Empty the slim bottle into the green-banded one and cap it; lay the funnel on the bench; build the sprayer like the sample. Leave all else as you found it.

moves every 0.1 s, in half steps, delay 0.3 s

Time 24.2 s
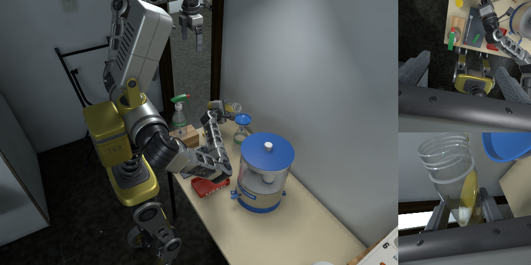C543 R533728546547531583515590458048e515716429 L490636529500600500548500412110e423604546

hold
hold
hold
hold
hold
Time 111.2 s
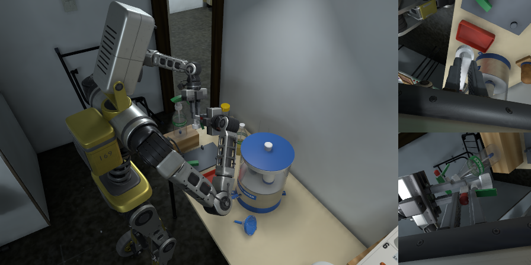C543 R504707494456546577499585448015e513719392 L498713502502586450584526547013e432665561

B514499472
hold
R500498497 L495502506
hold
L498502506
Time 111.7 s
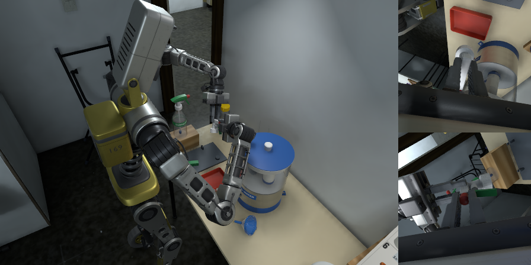C543 R520707488467546582492585449015e514719386 L514713496494586450590526535013e457665564

hold
hold
hold
R500500500500500500500 L500500500500500500500
hold
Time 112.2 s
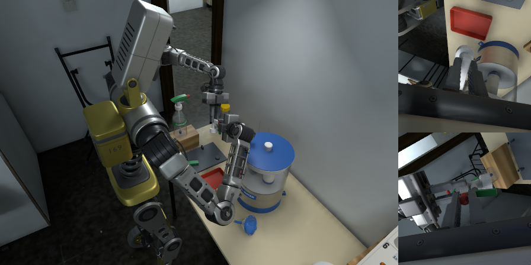C543 R519707488466546582492585449015e514719386 L513713496495586450590526535013e456665564

hold
hold
R500500500500500500520
hold
hold
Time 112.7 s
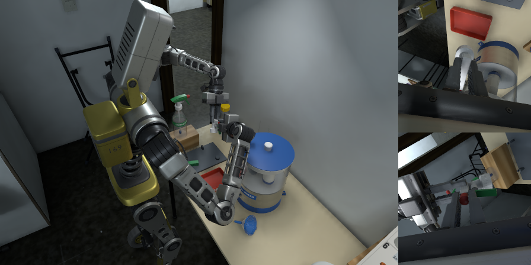C543 R519707488466546582492585449014e514719386 L513713496495586450590526535013e456665564

hold
hold
hold
R501502496
R507494480
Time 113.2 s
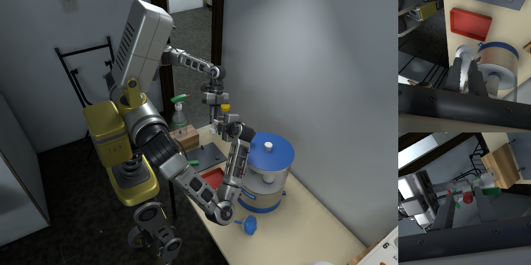C543 R519706488466546582492586449034e514719386 L513714496494587451590526535013e456665564

R513484464
R515478458
R517478462 L503502503502496501500
R511486478 L519504511506480505500
L540506521512462508500
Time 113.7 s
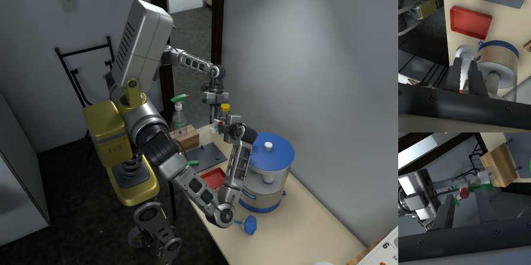C543 R521703482466546582492585449034e514717381 L513713496495586450590526535013e456665564

R500500500 L559508530513446509500
R499504504498500496540 L569510536516432509500
R497514516494502482540 L571508537513426509500
R491526532486502467540 L569508536511424509500
R486540546476500451521 L562506532508424509500
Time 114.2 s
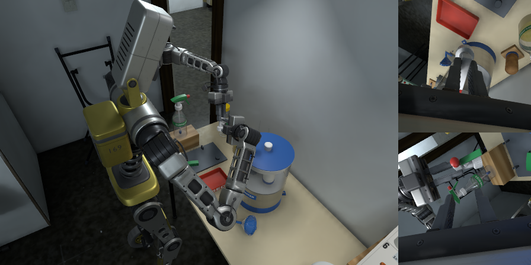C543 R522702479467547582493585448049e515716379 L525715502507591459567526569013e459661561

R486548554470498443500 L553506527505426512500
R491552553470494440500 L543504524503426515500
R498556551474492441500 L533504520500426518500e526480472
R512568547481492442500 L524504515500426521500
R525578545489494443500 L519502511502426523500
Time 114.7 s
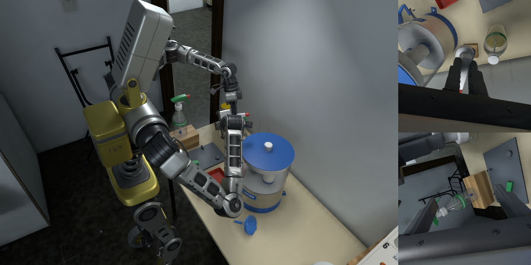C543 R519713491492572569529567432096e523712393 L541716510519595475503525597013e466657555

R539588541500494442500 L515502507502426523500
R547596538510494440500 L512500508502426523500
R552600534511496438500 L511502509503426521500
R551598533511498438500 L513502509506426518500
R549594532508500438500e452540506 L513502509507424516500
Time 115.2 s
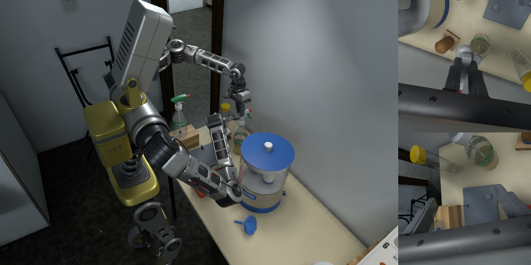C543 R527734503529571564561537430096e520717399 L546717514512598487437517575013e473653547

R545588528504502443500e452538519 L512500508507428514500
R536572523504502456500e456532523 L510500506506440511500
R525552517502502470500 L508500507506454508500
R513528506500502484500 L505500504505476504500
L500500500502492501500
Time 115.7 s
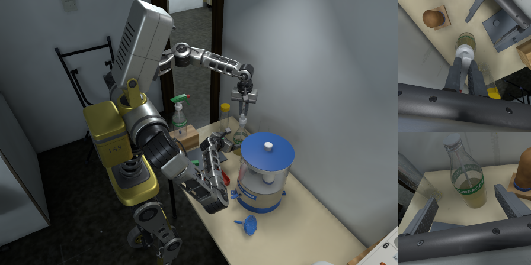C543 R539757512560544567573505432096e508726403 L549717516502600498402503521013e479652536

hold
R501502498500500500500 L500500500
hold
hold
hold
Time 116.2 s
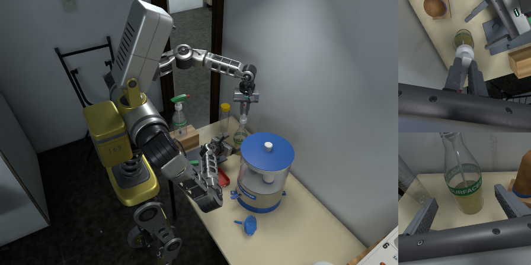C543 R541761512563539567573500431096e506728404 L550718516501600500400501510013e480653534

hold
hold
R501498498
hold
hold
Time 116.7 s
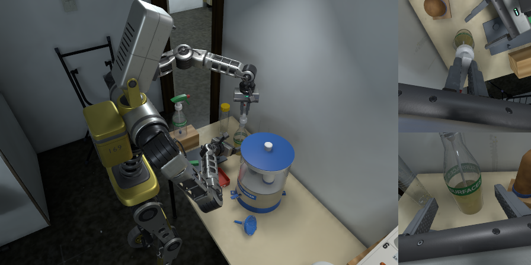C543 R541761512563539567573500431096e506728404 L550718516501600500400501510013e480653534

R502502501
R512508513
R523516528
R529518533
R531518532
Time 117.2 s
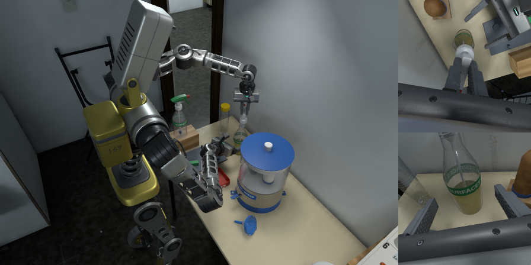C543 R542762513563539567573500431096e506728405 L550718516501600500400501510013e480653534

R526516528
R522514524
R519512521
R518510518
R511506512
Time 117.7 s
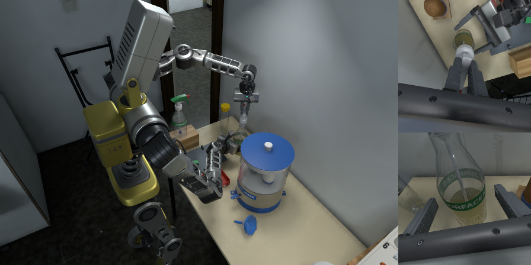C543 R549766521563539567573500431096e506727415 L550718516501600500400501510013e480653534

hold
hold
R500500500500500500466
hold
hold
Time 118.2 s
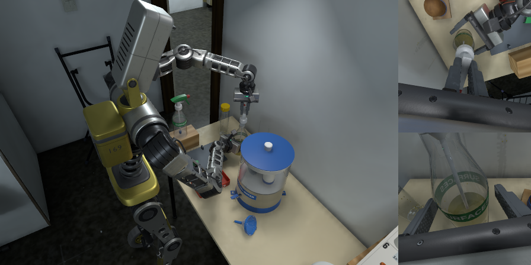C543 R552768524563539567573500431096e506727418 L550718516501600500400501510013e480653534

hold
hold
hold
R500500500500500500492 L501514508
L501530520
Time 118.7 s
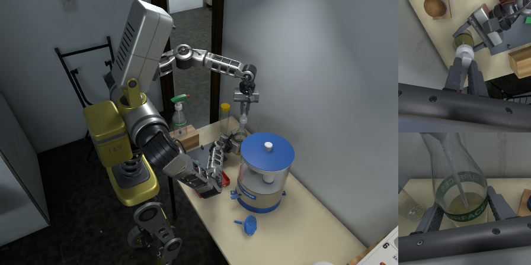C543 R552768524563539567573500431068e506727419 L550718516501600500400501510013e480653534

L502538525502500501500
R500500500500500500504 L500536524503500500500
L501530517
L501524508
L500520503
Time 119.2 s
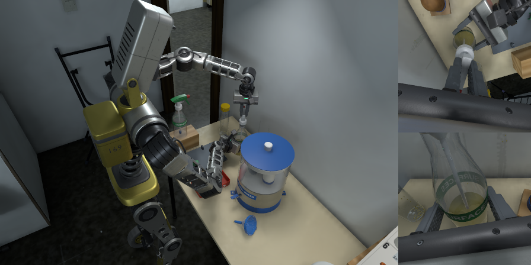C543 R552768524563539567573500431068e506727418 L550725521500600501400500510013e480657535

L500516500
L500510500
hold
hold
hold
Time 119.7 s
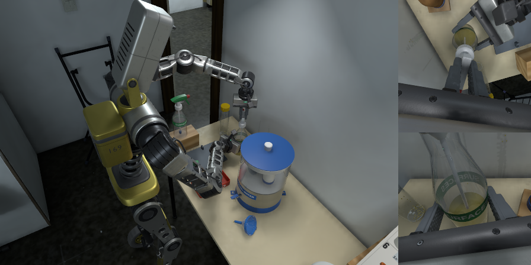C543 R552768524563539567573500431068e506727418 L550730522501600501400501510013e481659535

L500504500
L502506501
L500506500
L500504500500504500500
L500504500500520500500
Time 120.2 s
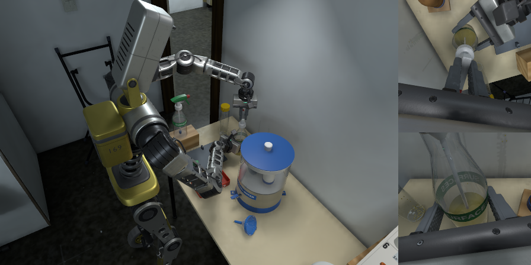C543 R552768524563539567573500431068e506727419 L550730522501600501400500510013e481660535

L500504500500538500500
L500504500500562500500
L500504500500584500500
L500504500500596500500
L500504500500602500500
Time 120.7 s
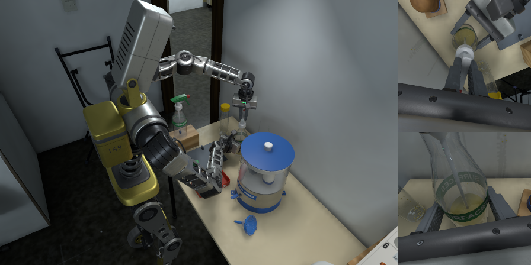C543 R552768524563539567573500431068e506727419 L550730522501600501407500536013e481660535

L500504500500606500500
L500504500500608500500
L500504500500608500500
L500504500500606500500
L500504500500606500500
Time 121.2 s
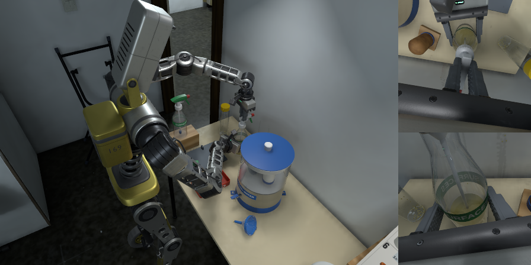C543 R552768524563539567573500431068e506727419 L550730522501600500474500596013e480662536

L499504502500606500500
L499504502500608500500
L500504500500608500500
L500504500500606500500
L500504500500606500500
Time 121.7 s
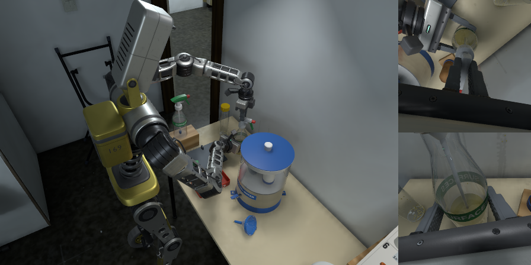C543 R552768524563539567573500431068e506727419 L550731522501600499565501576013e480664537

L500504500500608500500
L500504500500608500500e504496495
L500504500500606500500
L500504500500606500500
L500504500500606500500
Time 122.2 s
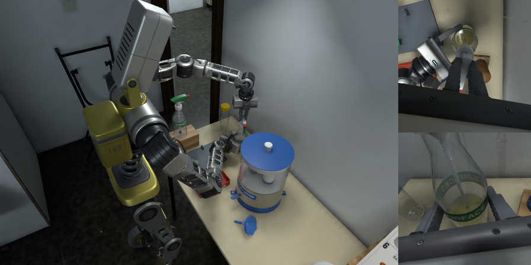C543 R552768524563539567573500431068e506727419 L550731522499600499598500478013e480664536

L499504502500606500500
L500504500500600500500
L500504500500592500500
L500504500500574500500
L500504500500554500500
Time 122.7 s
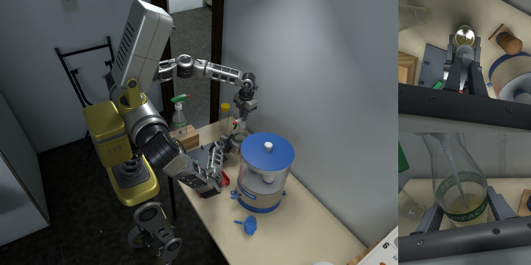C543 R552768524563539567573500431068e506727419 L550731522499600500547500412013e481665535

L500504500500530500500
L500504500500510500533
hold
hold
hold
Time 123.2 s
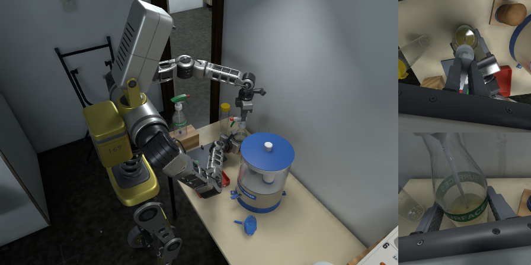C543 R552768524563539567573500431068e506727419 L550731522499600500507500400028e481666535

L500496500
L499480502
L500466500500496500500
L500470500500480500500
L500482500500460500500
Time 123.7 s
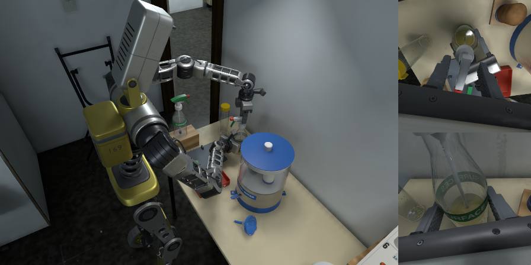C543 R552768524563539567573500431068e506727418 L550730522499600500508500400046e481665536

L500492500500436500500
L500498500500418500500
L500500500500408500500
L500500500500402500500
L500500500500402500500
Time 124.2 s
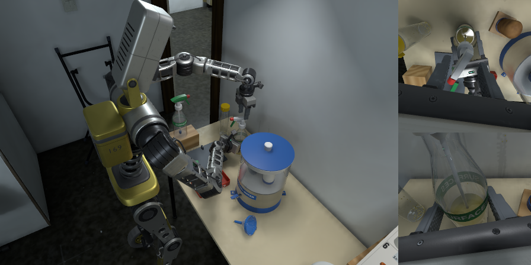C543 R552768524563539567573500431068e506727419 L550725522499600500550501414046e480662536

L500502500500402500500
L500500500500402500500
L500500500500402500500
L500500500500402500500
L498500499500402500500
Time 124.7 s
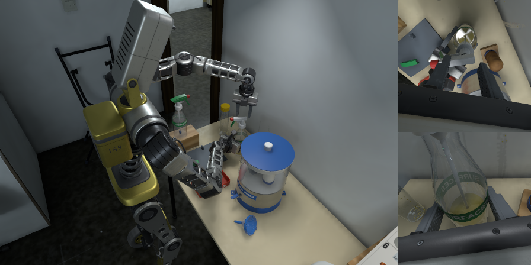C543 R552768524563539567573500431068e506727418 L550725522499600499599501486046e480662536

L500500500500402500500e500488500
L500500500500402500500
L500500500500402500500
L500500500500404500500
L500500500500408500500
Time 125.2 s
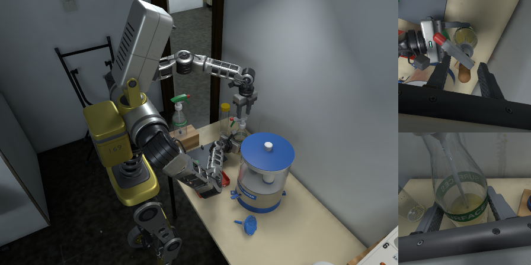C543 R552768524563539567573500431068e506726419 L550725522500600499571501570046e480660537

L501500498500416500500
L500506500500438500500
L500514500500460500500
L500526500500478500500
L500532500
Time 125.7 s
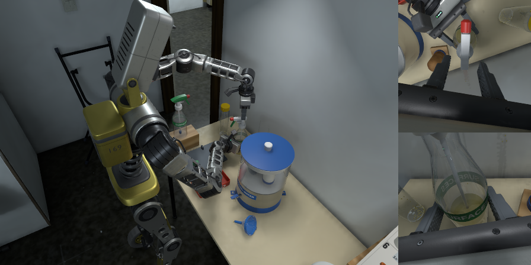C543 R552768524563539567573500431068e506726419 L550726522501600499499501600046e480659537

L500524500
L500508500500502500462
hold
L500500500500500500500
hold
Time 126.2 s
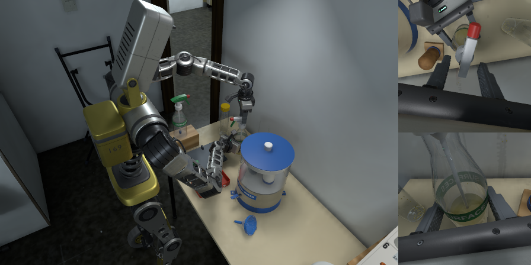C543 R552768524563539567573500431068e506726419 L550731522501600499492501600028e480662536

hold
hold
L500500500500518500500
L500500500500538500500
L500500500500558500500
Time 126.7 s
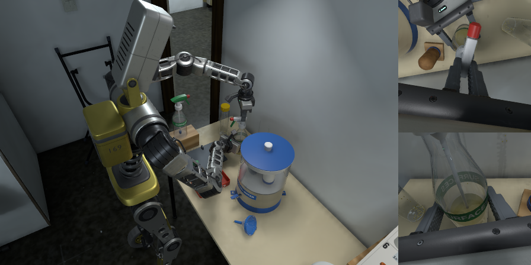C543 R552768524563539567573500431068e506726419 L550731522501600499493501600013e480662536

L500500500500574500500
L500500500500588500500
L500500500500596500500
L500500500500598500500
L500500500500600500500
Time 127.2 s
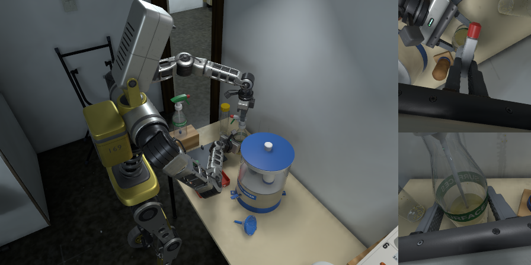C543 R552768524563539567573500431068e506726419 L550731522500600499556501583013e480663536

L500500500500600500500
L500500500500600500500
L500500500500600500500
L500500500500598500500
L500500500500598500500
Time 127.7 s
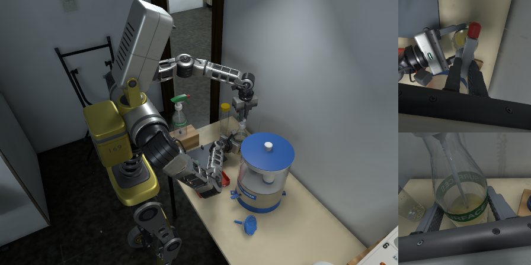C543 R552768524563539567573500431068e506726419 L550731522499600499599501515013e480665536

L500500500498600499500
L500500500498600499500
L500500500500598500500
L500500500500592500500
L500500500500584500500
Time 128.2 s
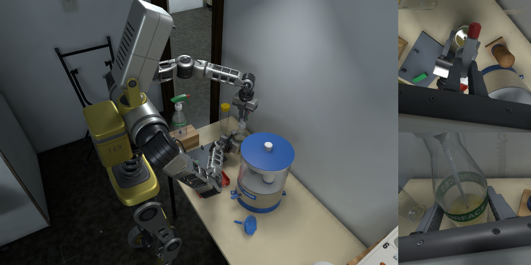C543 R552768524563539567573500431068e506726419 L550732522499600499572500431013e481666536

L500500500500568500500
L500500500500548500500
L500500500500526500500
L500500500500510500533
hold
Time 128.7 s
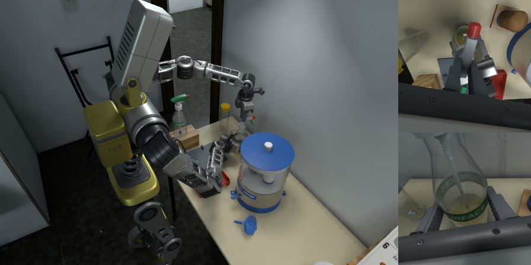C543 R552768524563539567573500431068e506726419 L550732522499600500512500401013e481666535

hold
hold
L500498500
L500482500500498500500
L500466500500494500500
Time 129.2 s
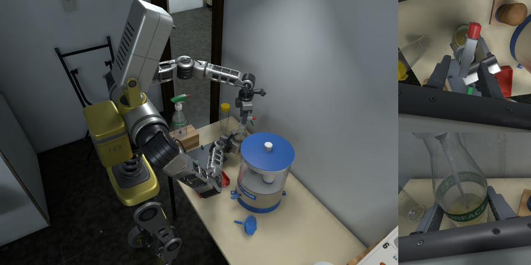C543 R552768524563539567573500431068e506726419 L550732522499600500507500400046e481666535

L499470502500480500500
L499482502500460500500
Re500502500 L500494500500436500500e500488500
Re506498500 L501498498500418500500
L500500497500408500500
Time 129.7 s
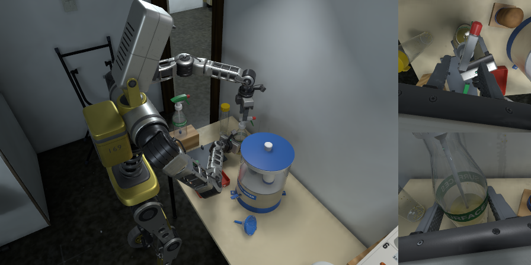C543 R552768524563539567573500431068e506726419 L550726522499600500523501403046e480663536

L498500499500404500500
L499500502500402500500
L500500500500402500500
L500500500500402500500
L500500500500402500500
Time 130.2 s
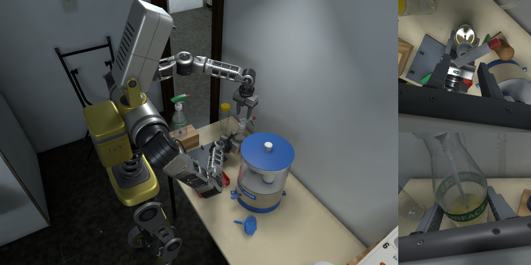C543 R552768524563539567573500431068e506726419 L550726522499600500588501452046e480662536

L500500500500402500500
L500500500500402500500
L500500500500402500500
L500500500500402500500
L500500500500402500500
